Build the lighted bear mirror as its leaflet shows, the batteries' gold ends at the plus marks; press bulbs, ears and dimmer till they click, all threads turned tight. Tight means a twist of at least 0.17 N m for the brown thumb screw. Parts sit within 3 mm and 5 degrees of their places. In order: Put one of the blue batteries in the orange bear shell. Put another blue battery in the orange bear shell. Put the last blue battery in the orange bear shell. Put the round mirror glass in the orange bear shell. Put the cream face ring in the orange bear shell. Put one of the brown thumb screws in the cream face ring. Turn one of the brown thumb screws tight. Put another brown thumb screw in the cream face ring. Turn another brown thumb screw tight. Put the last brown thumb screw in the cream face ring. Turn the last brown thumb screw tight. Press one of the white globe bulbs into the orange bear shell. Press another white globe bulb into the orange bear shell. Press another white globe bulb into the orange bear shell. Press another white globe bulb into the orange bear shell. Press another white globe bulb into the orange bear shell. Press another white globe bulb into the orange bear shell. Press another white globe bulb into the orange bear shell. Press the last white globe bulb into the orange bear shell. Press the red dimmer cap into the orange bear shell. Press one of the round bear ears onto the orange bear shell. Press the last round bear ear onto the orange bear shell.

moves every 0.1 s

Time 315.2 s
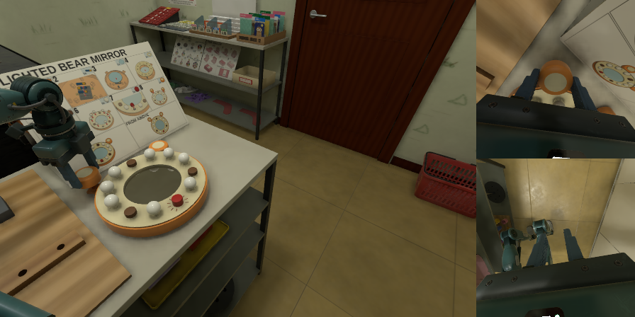C539 R597576274500600500594500465030e634532209 L406600355502600501513499599057e378540285 E517539

L500505500
L500505500
L500506500
L500506500
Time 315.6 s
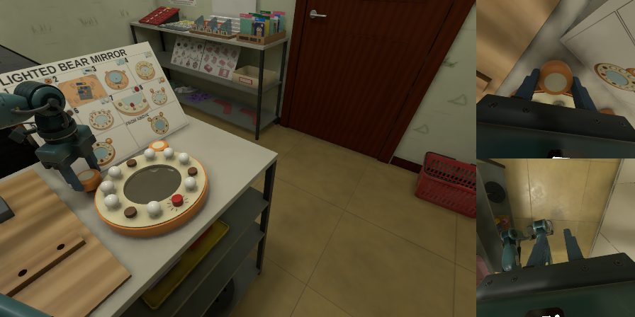C539 R597576274500600500594500465030e634532209 L406602355502600501513499599057e378541285 E517539

L500505500
L500504500
L500504500
hold
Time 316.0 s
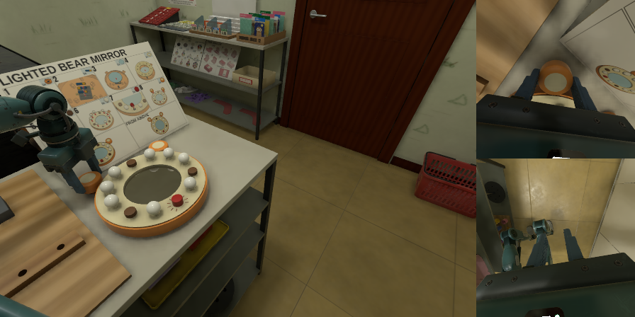C539 R597576274500600500594500465030e634532209 L406604355502600501513499599057e378541285 E517539

hold
hold
L500504499
L500509499
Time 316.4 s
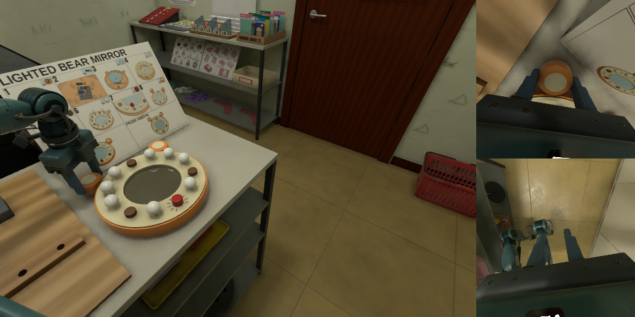C539 R597576274500600500594500465030e634532209 L406606355502600501513498599057e378541285 E517539

L500513499
L500515499
L499517499
L500514498
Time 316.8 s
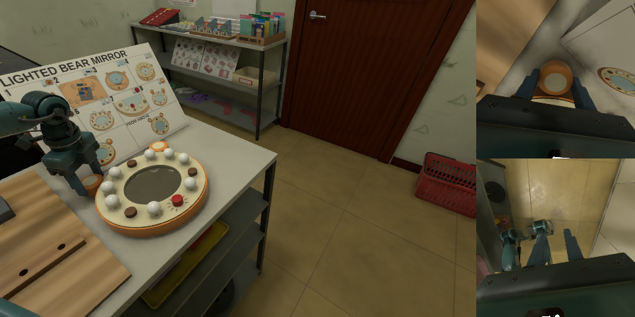C539 R597576274500600500594500465030e634532210 L406607356501600502513498599057e378541286 E517539

L499506498
L500497498
L500495499
L500495499
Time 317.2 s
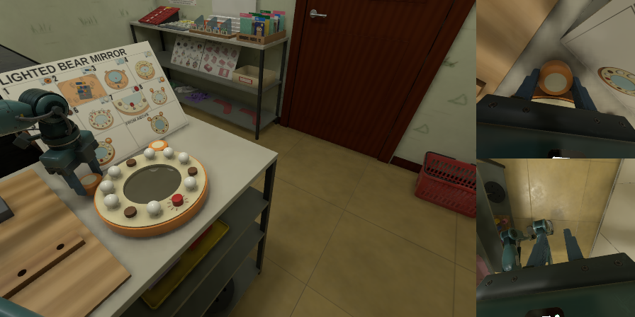C539 R597576274500600500594500465030e634532209 L406606355501600501513499599057e378541285 E517539

hold
hold
L500500500500500500500
L500502499500500500513
hold
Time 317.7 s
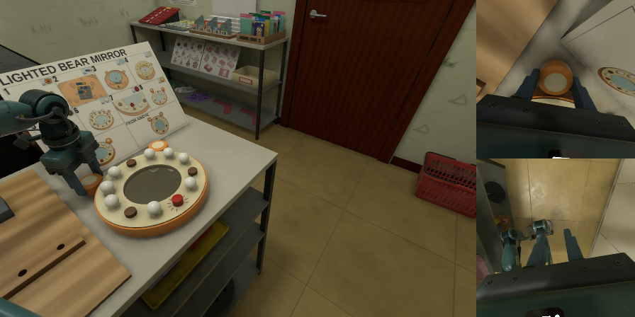C539 R597576274500600500594500465030e634532209 L406606355502600502513498599057e378541285 E517539

hold
L500500500
L500499500
L500490500
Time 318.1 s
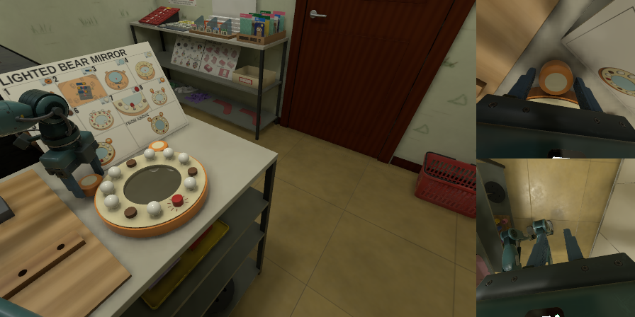C539 R597576274500600500594500465030e634532209 L406606355501600501513499599070e378541285 E517539

L500479500
L502470496
L504466491
L508466480
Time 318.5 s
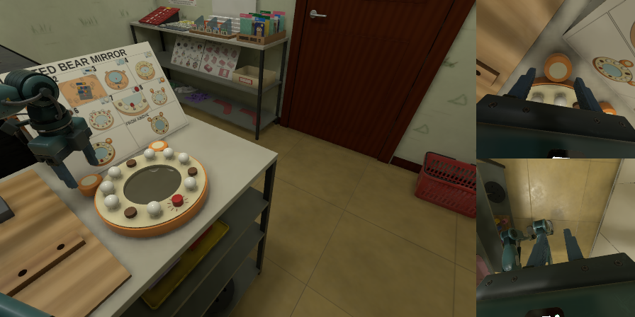C539 R597576274500600500594500465030e634532209 L407596354501600501513498599070e377540283 E517539

L513467469
L515472463
L515476462
L513482468
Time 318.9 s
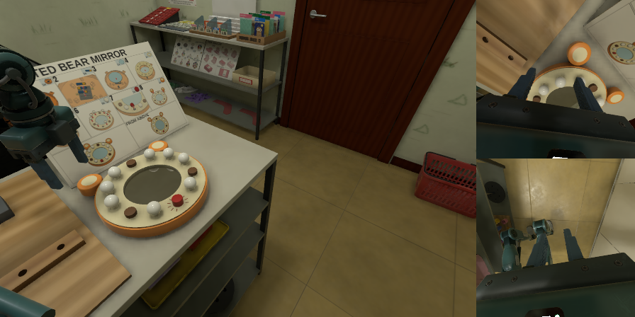C539 R597576274500600500594500465030e634532209 L413582338501600502513498599070e374541274 E517539

L510487476
L506494486
L502498495
hold
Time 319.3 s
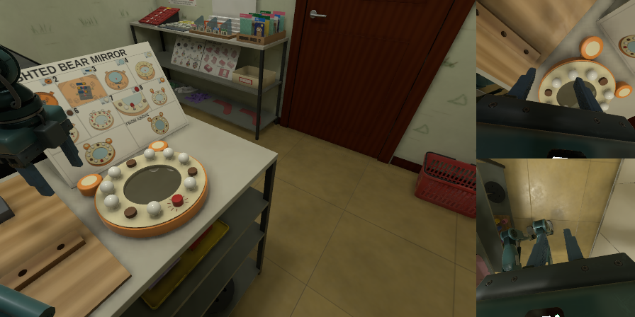C539 R597576274500600500594500465030e634532209 L415578332501600502513498599070e373541271 E517539

hold
hold
hold
hold
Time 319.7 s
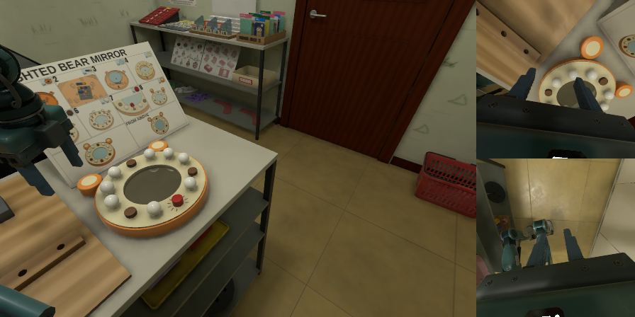C539 R597576274500600500594500465030e634532209 L415578332501600501513498599070e373541271 E517539

hold
hold
hold
hold
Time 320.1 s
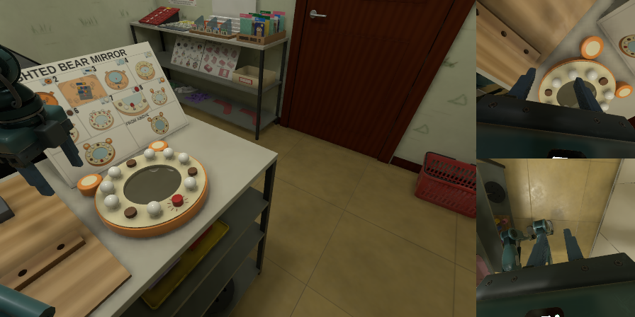C539 R597576274500600500594500465030e634532209 L415578332501600501513499599070e373541271 E517539

done
